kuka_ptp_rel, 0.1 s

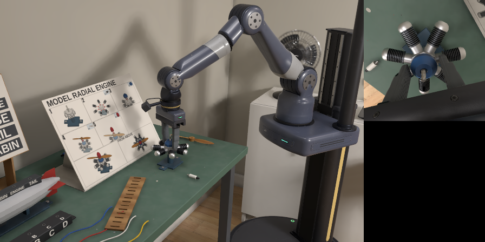R joints -1 54 63 0 64 -8, 624 10 84, -1 0 -100, 16 -99 0, 47. Torso joints 542. Base. Camera 1161 1124 625, -43 -83 -35, -89 46 2

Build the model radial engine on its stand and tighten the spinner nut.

PTP_REL {A1 -0.04, A2 -0.23, A3 0.40, A4 0.02, A5 -0.49, A6 0.04}
GRIP(53.4)
